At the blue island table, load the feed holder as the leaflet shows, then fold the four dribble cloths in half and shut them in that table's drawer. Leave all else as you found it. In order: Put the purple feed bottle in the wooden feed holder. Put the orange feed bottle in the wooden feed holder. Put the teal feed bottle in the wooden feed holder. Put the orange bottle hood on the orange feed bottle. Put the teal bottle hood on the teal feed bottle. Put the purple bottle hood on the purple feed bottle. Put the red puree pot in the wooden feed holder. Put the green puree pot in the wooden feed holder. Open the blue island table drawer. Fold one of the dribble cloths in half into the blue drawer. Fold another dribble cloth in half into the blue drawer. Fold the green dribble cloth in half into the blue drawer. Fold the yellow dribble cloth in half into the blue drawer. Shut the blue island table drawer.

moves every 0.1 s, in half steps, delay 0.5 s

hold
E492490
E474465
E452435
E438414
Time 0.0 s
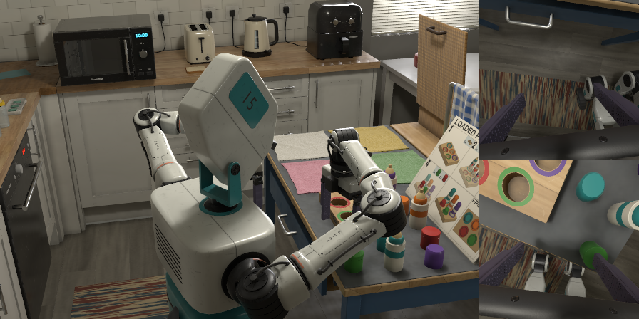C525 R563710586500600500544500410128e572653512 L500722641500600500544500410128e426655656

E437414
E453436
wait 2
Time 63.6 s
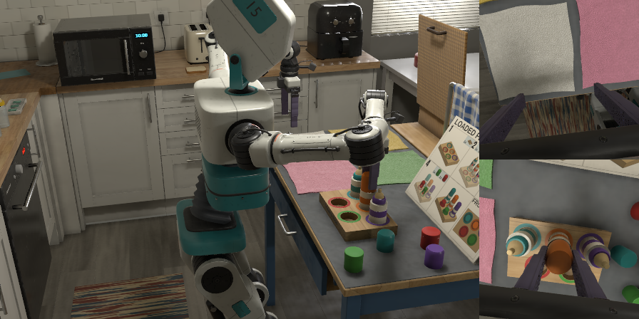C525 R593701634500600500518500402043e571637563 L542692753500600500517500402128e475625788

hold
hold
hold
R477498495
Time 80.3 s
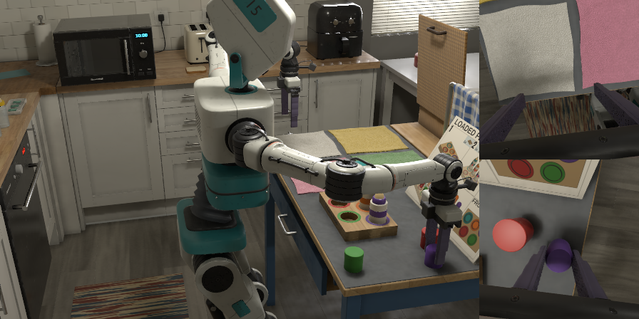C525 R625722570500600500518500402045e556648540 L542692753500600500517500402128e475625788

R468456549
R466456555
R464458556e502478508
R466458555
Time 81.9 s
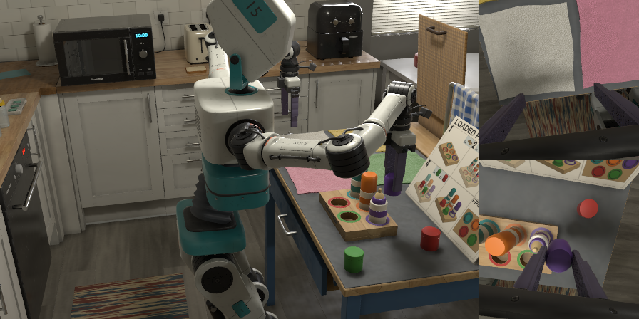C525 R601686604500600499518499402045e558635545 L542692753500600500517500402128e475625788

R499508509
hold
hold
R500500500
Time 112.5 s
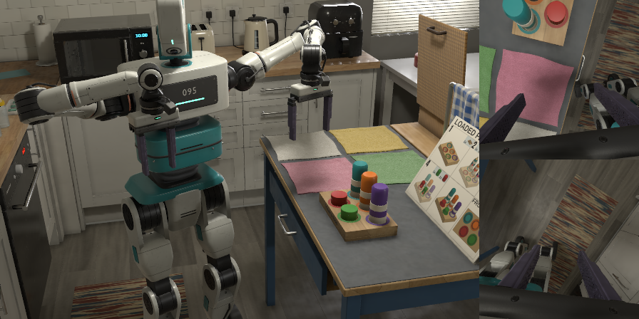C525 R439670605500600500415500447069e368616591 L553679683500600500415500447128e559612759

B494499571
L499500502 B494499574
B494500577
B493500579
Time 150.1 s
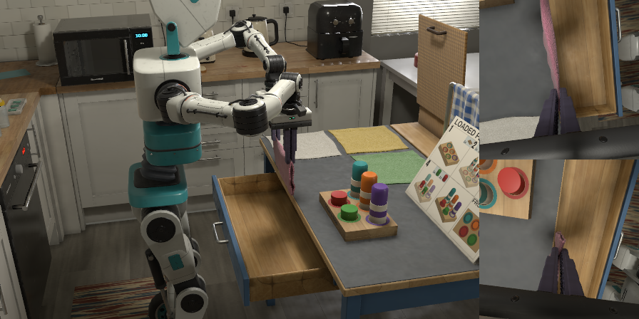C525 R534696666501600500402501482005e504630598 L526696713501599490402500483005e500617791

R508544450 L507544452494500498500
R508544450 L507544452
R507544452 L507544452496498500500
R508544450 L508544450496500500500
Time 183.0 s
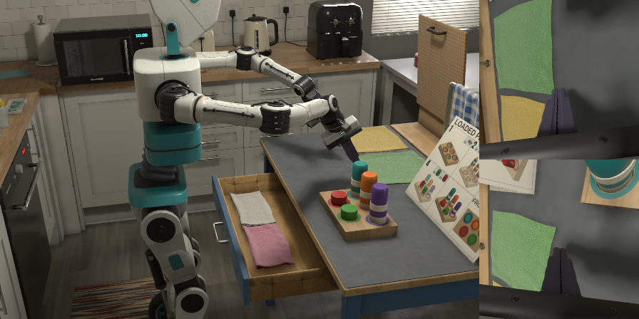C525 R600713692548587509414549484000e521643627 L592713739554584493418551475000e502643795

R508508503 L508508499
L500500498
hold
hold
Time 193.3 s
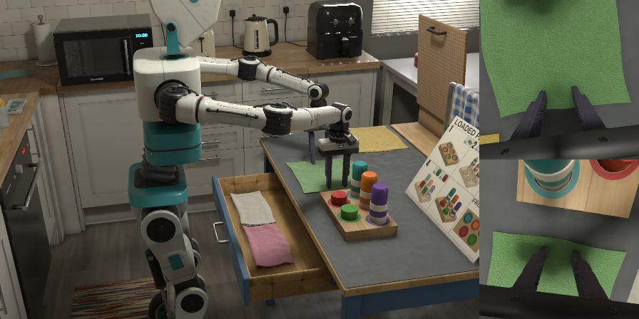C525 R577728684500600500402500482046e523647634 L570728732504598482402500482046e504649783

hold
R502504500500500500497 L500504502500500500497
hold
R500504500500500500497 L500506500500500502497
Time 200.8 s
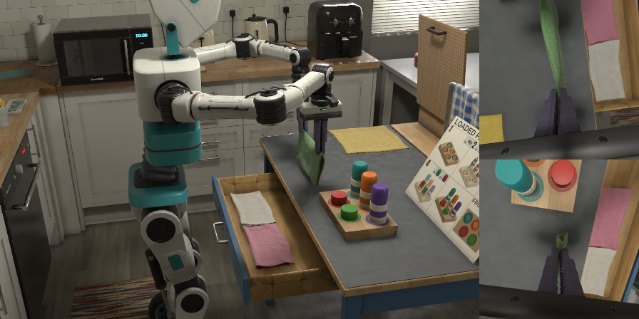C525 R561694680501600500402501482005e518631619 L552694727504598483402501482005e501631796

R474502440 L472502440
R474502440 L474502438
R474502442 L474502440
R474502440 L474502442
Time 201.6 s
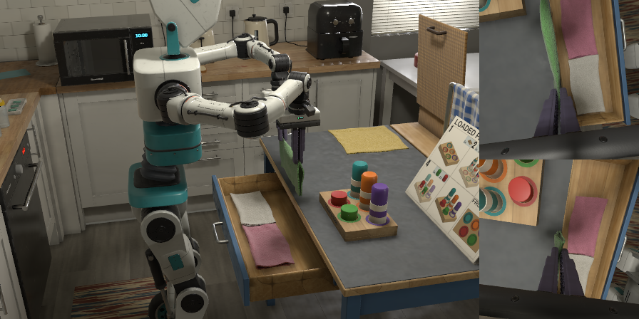C525 R541695664500600500402500482005e504632599 L533695711503598483402500482005e502630793

R507542462 L507542462
R507544460 L507544462
R505542460 L505542460
R505540462 L505542460
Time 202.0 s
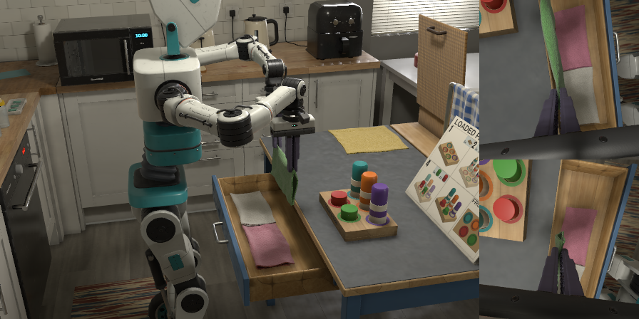C525 R536696651500600500402500482005e493634589 L527696698503598483402500482005e504629782

R505542462 L505542462
R505540464 L505540464
R504524476 L504524478
hold
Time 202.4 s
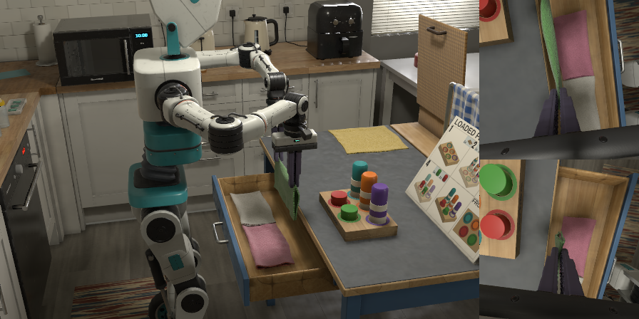C525 R536705641500600500402500482005e487637585 L528705688503598483402499482005e506634773

hold
hold
hold
hold
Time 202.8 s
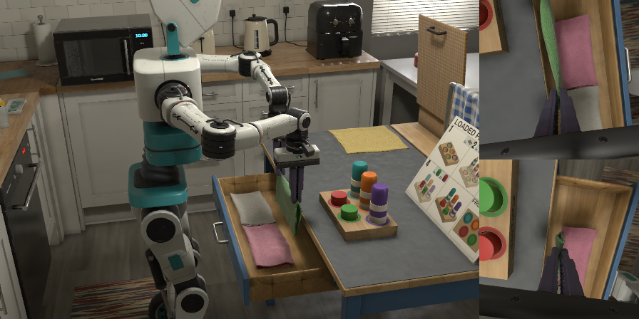C525 R537714633500600500402500482005e483639582 L529714680503598483402499482005e506640764

hold
hold
hold
R498520500 L498520500
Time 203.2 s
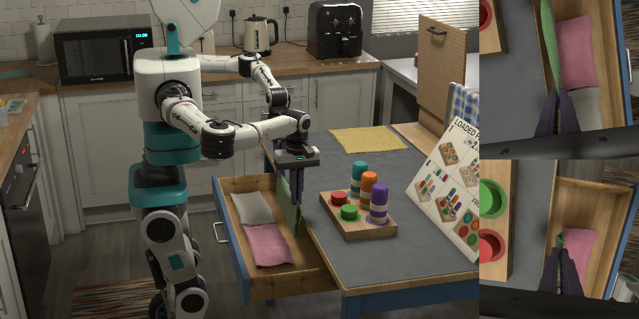C525 R537714632500600500402500482005e482640582 L529714680503598482402500482005e506640764

R496540500 L496540500e500514494
R496548498e502502500 L494548500
R494546498 L494546500
R494546500500500498500 L494546500
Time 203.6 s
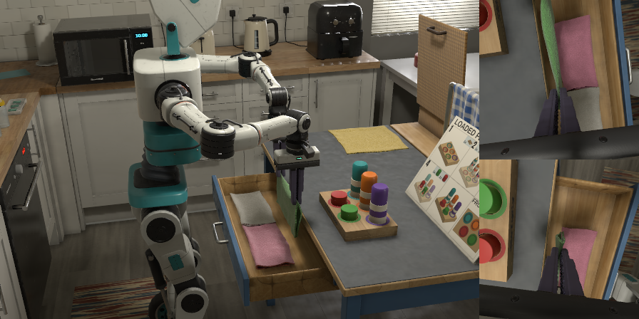C525 R537714633500600500402500482005e482640582 L529714680503598482402500482005e506640764

R494548500 L494546500
R494534498 L496532500
R494522498 L494522500
R494516500 L494518500
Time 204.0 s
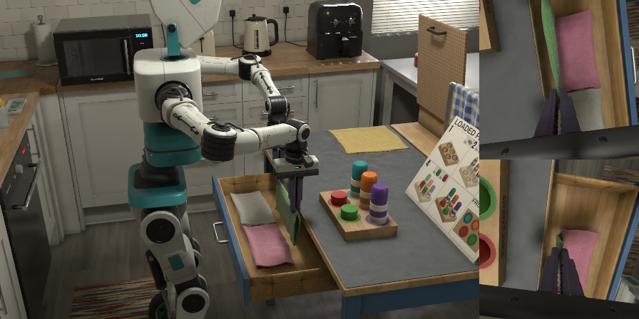C525 R537722632499600500402499482005e483641582 L528722680503598483402500482005e506643763

R492516499 L492518499
R488516497 L488516497
R482516497 L482514497
R480514497 L480514497502500500500
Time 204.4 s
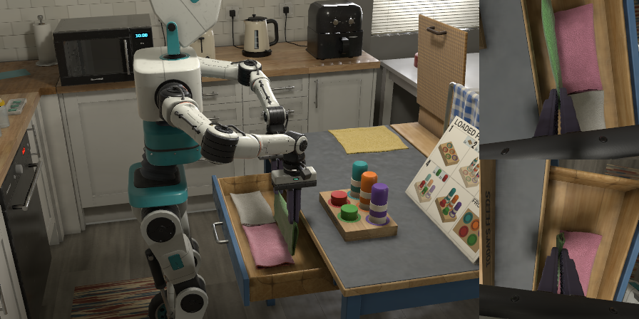C525 R535731632500600500402500482005e483642582 L527731680503598482402500482005e505647762

R480514497 L480516497
R476518494 L476518496
R472522494 L472522494
R470522496 L470524494
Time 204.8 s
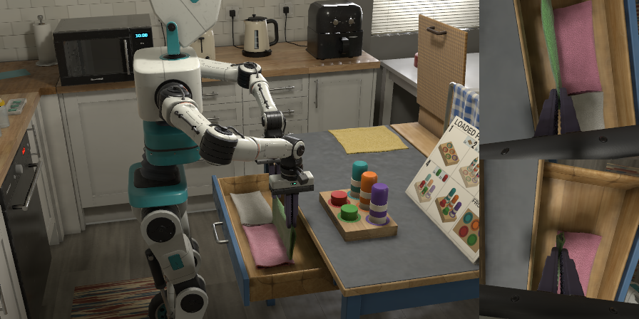C525 R533735632500600500402500482005e482643582 L524735679503598482402500482005e505650762

R470524494 L470524496
R470526494 L470524496
R472526496 L470526494
R474526496 L474528494
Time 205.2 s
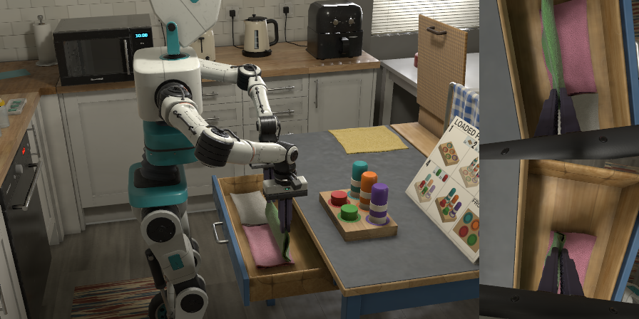C525 R528739631500600500402500482005e480644581 L519739678503599483402500482005e504651761

R472528494 L474526496
R476524496 L476524496
R482520497 L480520497
R484518497 L484518497
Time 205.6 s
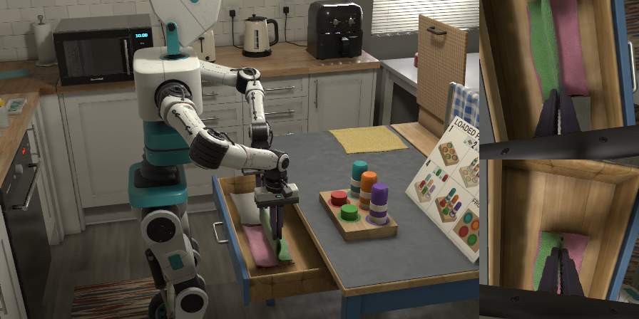C525 R521745629500600500402500482005e476644579 L513744677503599483402500482005e504654760

R482518497 L484518497
R484518497 L484518497
R484518497 L484518499
R486516497 L486516499e498504494
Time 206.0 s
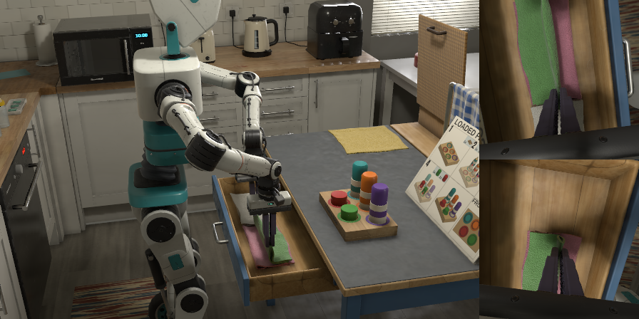C525 R516750629500600500402500482005e474645579 L507750676503599483402500482005e503658758

R488514499 L488514499
R488514499 L490514497
R488514497 L488514497e492522499
R488512497 L488512497e492526503
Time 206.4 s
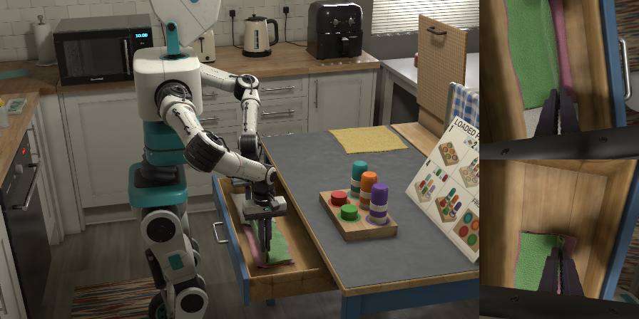C525 R512754628500600500402500482005e473646578 L504754675503599483402500482005e502661757

R490512499 L490512499e492524503
R494508500 L494508500e496512502
hold
hold
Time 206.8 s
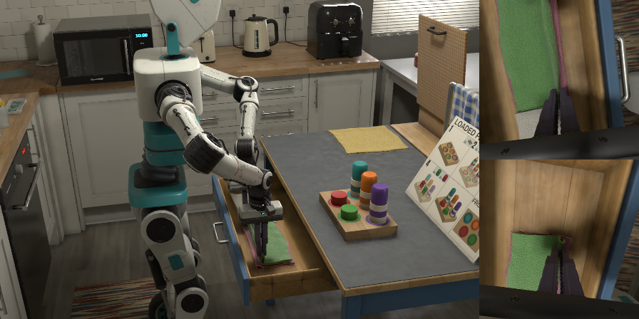C525 R510758627500600500402500482005e473646578 L501758675503599483402500482005e501662756

hold
R496498500500500500519 L496498500500500500519
R494498498 L494498500
hold
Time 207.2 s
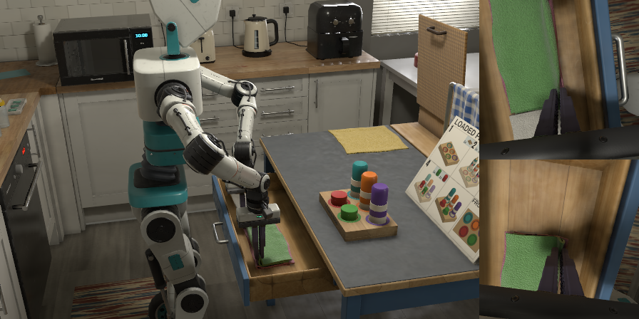C525 R508760627500600500402500482005e473647578 L499760675503599483402500482005e500667756

R498500500 L498500500
R494500500 L494500498498500502500
R488498497 L488498497
R486498497 L484498497496500502500
R484498499 L484498497496500502500
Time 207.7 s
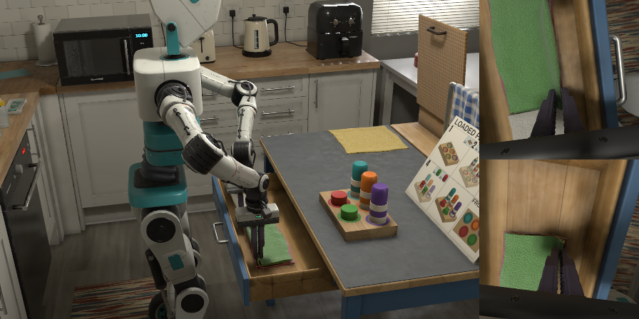C525 R507759627500600500402500482005e472646578 L498759675503599483402500482022e500666756

R484498499 L486500499496500502500
R486496497 L486498497498502504500
R494486498 L492486499
R500476500 L500474500498500502500
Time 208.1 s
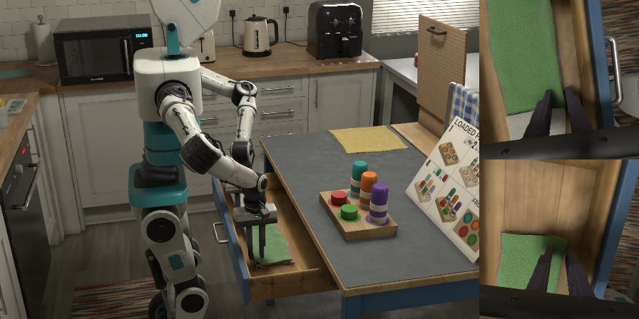C525 R505759626500600500402500482024e471646578 L497759674502598482402499482024e500667757

R504472500 L504470500498500502500
R504472500 L504472500500500502500
R502482500 L502484500
hold
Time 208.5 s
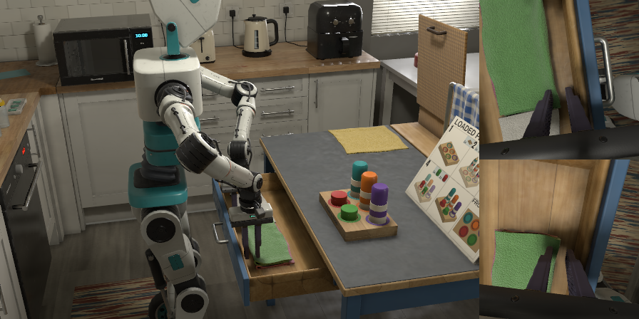C525 R502759626500600500402500482024e469645577 L494759674501598479402497483024e500668758

hold
R515474511500500500497 L515474513504500500497
R530448522502500500500 L528446526506500498500
R534438527 L532438530506500496500e516450523
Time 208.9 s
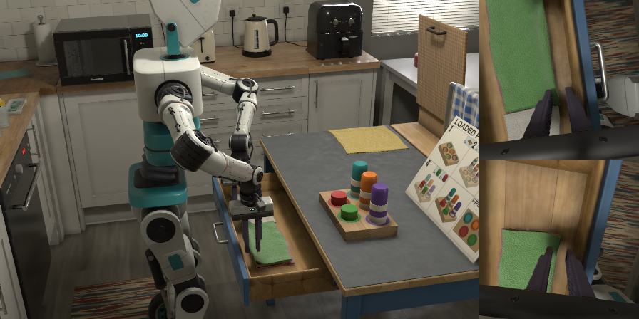C525 R503752626500600500402500482024e466643576 L494752674499598478402495483024e501665760

R532440526504500500500 L532440530506498496500
R532440526 L532440530508498497497
R534442529504500500500 L532442534508500497500
R537448547504500498500 L537448547506500496497
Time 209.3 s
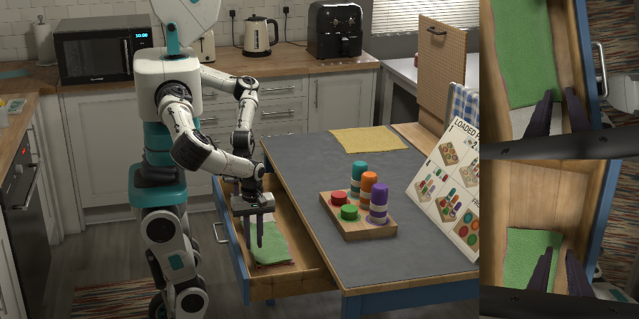C525 R504750627501600500402501482024e465643576 L496750675499598480402495483024e502663761

R539456565504500496497e559498518 L542456561506500496500
R541460573504500494500e565494523 L541460569506500494497
R543458573506502494497 L541458571506498494500
R541458573506502494500 L541458571506498494497
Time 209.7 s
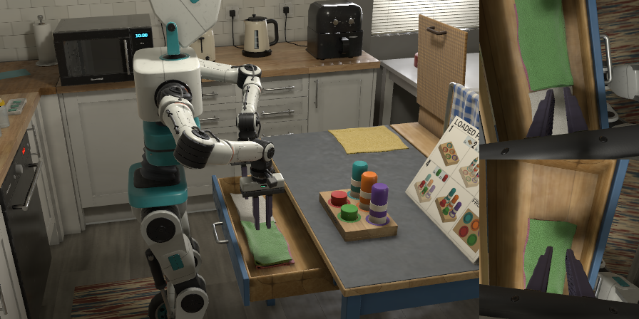C525 R512734634500600503402501482021e467642576 L504734683503599485402500482018e505653766

R541458573506500494497 L541460569506500494500
R541460571506500494500 L541460569506500494497
R541462571507500492497 L543462571506500494500e486462551
R547476576507502490500e555494544 L547476572505500492500e484474551
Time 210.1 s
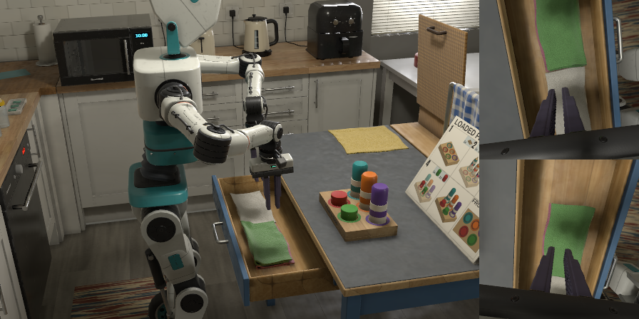C525 R521724648503600506402505482015e479641580 L513724696506599490402504482012e506645776

R553492576509502489497e553494548 L553492574505498490500e482488553
R557500576509502487500 L557500574505498490500
R555502576509504487500 L557502574505500490500
R555500576509504487500 L557498574505500490500
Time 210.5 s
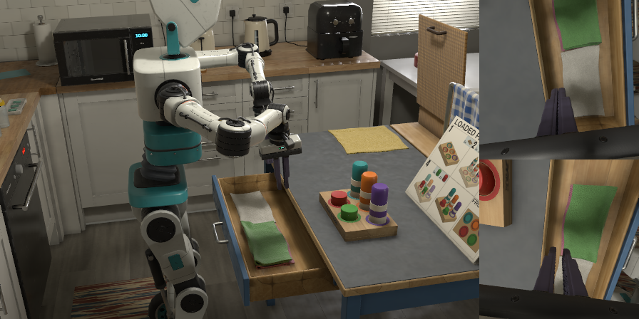C525 R530715664508599511402509483008e492641588 L522715712511599494402510481001e504638788

R555500576507502484500 L557498576505500488500
R557500576509502485500 L557500574505500488500
R557498576509502487500 L557500574505498490500
R555498576509502487500 L559500574503498490500e480498533
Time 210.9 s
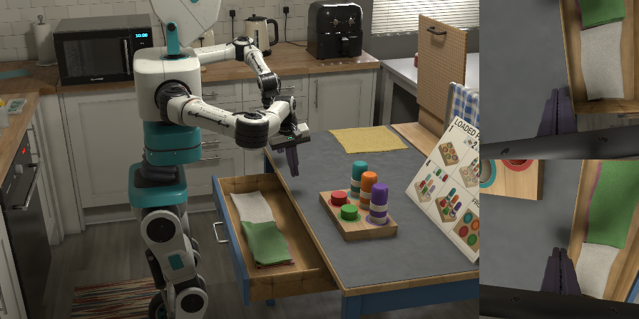C525 R540713679515598515403517486001e504640598 L532713727517598497403516481001e500634800

R555500576509504485500 L557498574503500488500e478496532
R555500576507504484500e526508560 L557498576505500488500e480500529
R557498576507502486500e522506562 L557498576505500488500e482502523
R559496574509502485500e518506559 L557498574503500488500
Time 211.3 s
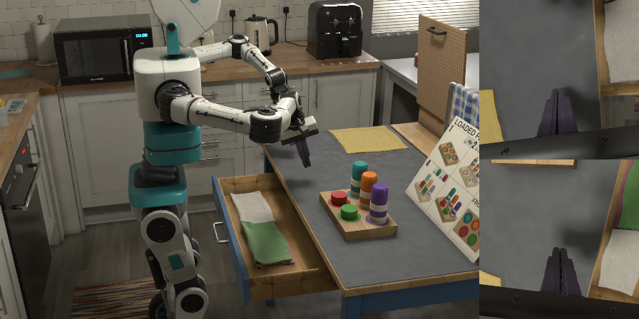C525 R554713698526594521405529490001e514642611 L546713745526597500405525482001e495634810

R555500574509504485500 L557500574505500490500
R555500574509504487500 L557498574505498490500
R555500576509502487500 L557498574503498488500
R555498574507502484500 L555498574503500488500
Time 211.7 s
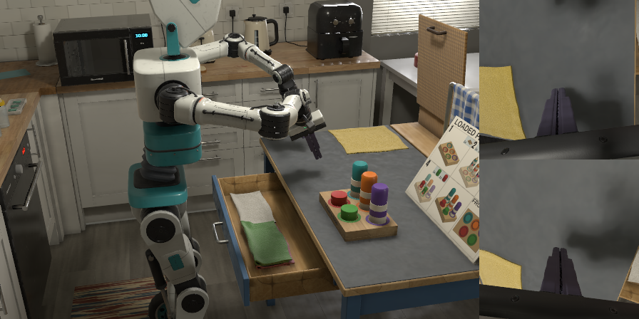C525 R567712715536590526408539494001e520644625 L559712762533594503407533482001e490634817

R557496574507502484500 L555498574505500488500
R557498574509504485500 L557498574505500488500
R553502570509504487500 L555500570503500490500
R544510553505502490500 L546510553502498494500
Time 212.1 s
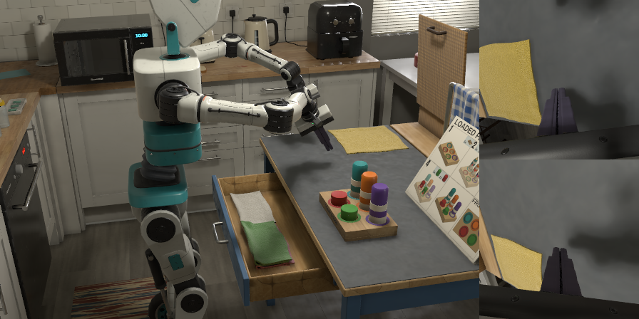C525 R579712732545584530412548499001e524646640 L572712779540591506410541483001e487635821

R538518533 L538520533
R534524523 L533526520500500498500e518514479
R534526523 L533526520e518516477
R534526525 L532524524e520518473
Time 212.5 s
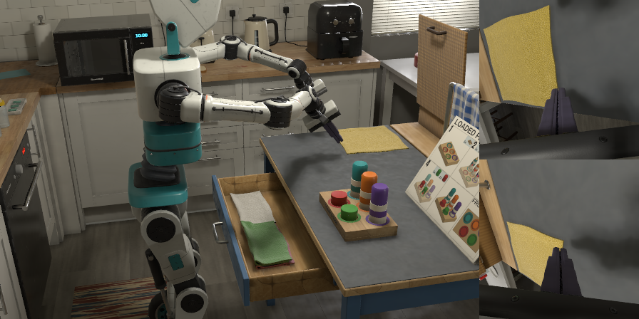C525 R591712749554577534417556504001e524650656 L584712796547588508414548484001e486638822

R531522520 L531524520
R519514511 L519514511
hold
L500498500
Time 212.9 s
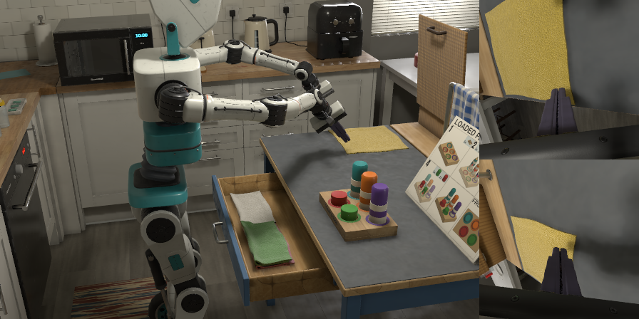C525 R598715757556575534419558505001e522653670 L592716803549587509415549484001e489641819

hold
L500500502
hold
R500504498 L500504500
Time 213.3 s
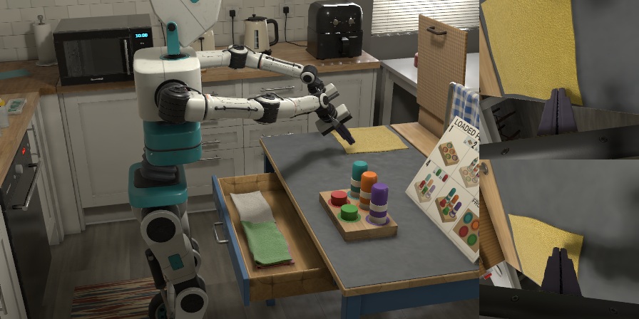C525 R604720761556575534419558505001e516655683 L598721807549587508415549484001e493645813

R500512498500498500500 L500514500
R500520498 L500520500
R500522498 L500522500502500500500
R500518500 L502518500
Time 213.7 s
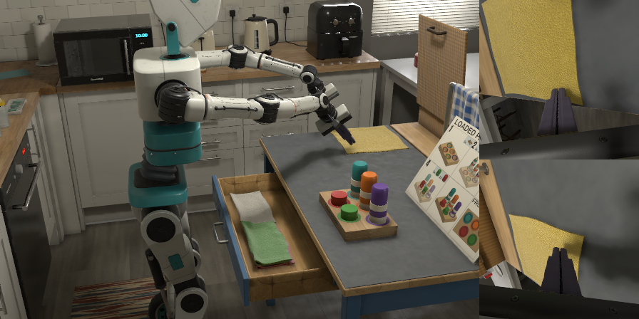C525 R604720761557575534419559505001e516656684 L598720807549587509415550484001e493645814

R500512500 L502512500
R500508500 L500508500
R500506500 L498506500
R500506500 L500506500
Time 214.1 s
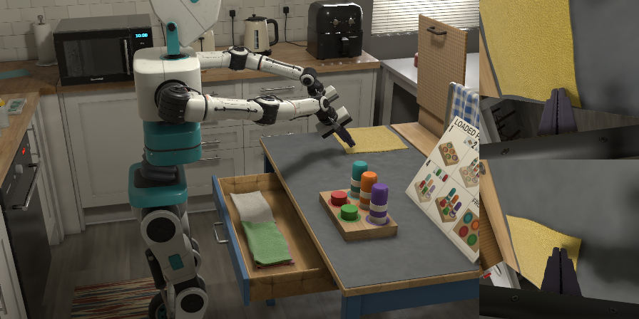C525 R604723761556575535419559504001e516657684 L598724807549587509415550484001e493647813

R500508500 L500508500
L500508498
R500506500
L500504500
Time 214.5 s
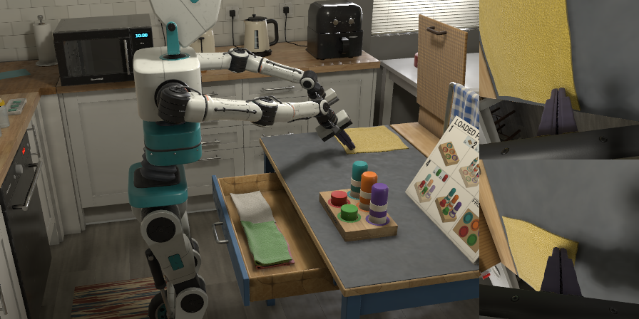C525 R605725761556575535419559504001e515658685 L598726807549587509415550484001e493648812

hold
hold
R494504498 L494504496
R488504493 L488504493
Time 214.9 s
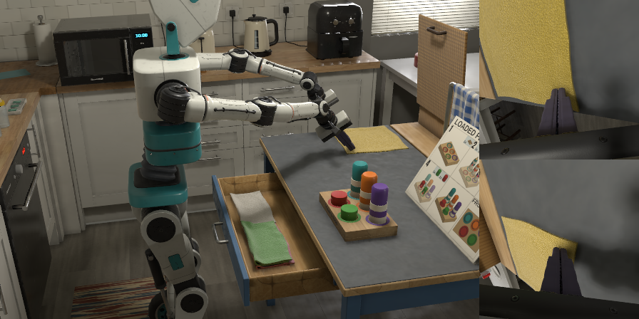C525 R604726761557575535419559504001e514659686 L598727807549586510415550484000e493649812

R477504484 L477504484
R466504475 L464504475
R460504471 L458504473
R460506469 L460504473
R460506469 L460504471e487486519
R460504469 L460504471
